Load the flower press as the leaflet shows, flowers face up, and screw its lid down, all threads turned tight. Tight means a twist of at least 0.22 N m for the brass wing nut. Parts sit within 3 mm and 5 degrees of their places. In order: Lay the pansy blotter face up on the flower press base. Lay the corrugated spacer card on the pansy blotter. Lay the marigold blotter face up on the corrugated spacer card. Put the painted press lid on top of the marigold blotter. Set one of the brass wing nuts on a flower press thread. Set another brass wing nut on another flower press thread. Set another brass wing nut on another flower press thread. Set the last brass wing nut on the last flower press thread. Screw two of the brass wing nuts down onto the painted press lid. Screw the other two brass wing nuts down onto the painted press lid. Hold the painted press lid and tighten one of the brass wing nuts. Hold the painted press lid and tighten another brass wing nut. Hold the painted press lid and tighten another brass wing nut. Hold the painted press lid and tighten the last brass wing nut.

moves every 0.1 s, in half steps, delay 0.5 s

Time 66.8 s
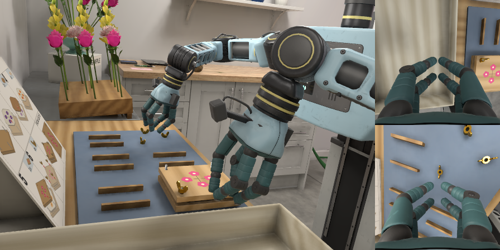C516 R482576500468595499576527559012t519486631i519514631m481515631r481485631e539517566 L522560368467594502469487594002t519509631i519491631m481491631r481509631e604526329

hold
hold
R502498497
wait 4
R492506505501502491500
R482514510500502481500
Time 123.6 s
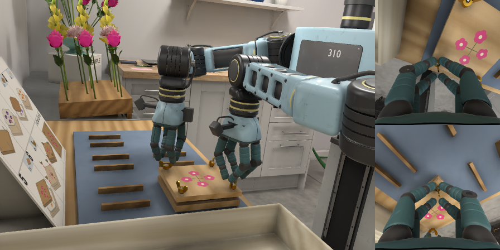C516 R496575438500600500514500599003t519491631i519510631m481510631r481491631e507526513 L534575420499600500419499559002t519509631i519491631m481491632r481509631e563524349

R502528501500492500500 L502528501500494500500
R502518501500564500500 L502516501500564500500
R503506499500614500500 L502506501500616500500
R503502499499638502500i500500501 L502502501500638500500
R502502501500648500500r500499500 L502502501500648500500t500501500m500500499
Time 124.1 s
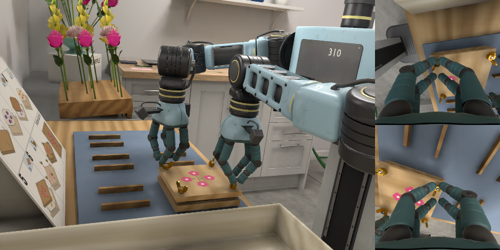C516 R496576438500600500426499568003t519491631i519510631m481510631r481491631e507525513 L534576420500600500406500467002t519509631i519491631m481491632r481509631e564527350

R502500501500650500500 L502500501500650500500m500499499
R502500501500652500500 L502500501500652500500
R503500499500652500500r500499500 L502500501500652500500e497480498
R503500499500652500500 L502498501500650500500t499501500
R503500499500652500500 L503498499502650501500
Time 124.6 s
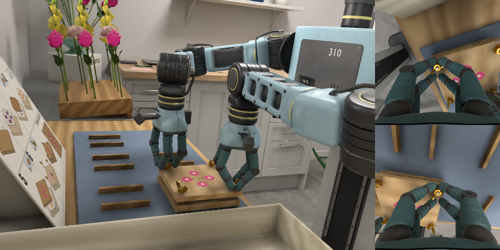C516 R496579438500600500469500595003t519491631i519510631m481510631r481491631e507528513 L534579420500600500402500518001t519509631i519491631m481491632r481509631e564526349

R503500499500652500500 L501498498502652501500t499502500
R503498499500650500500 L501500498502652501500
R503500499502650501500i500502501 L502500501500652500500
R503500499500652500500 L502498501500652500500m500500501
R502500501500652500500 L502498501500652500500
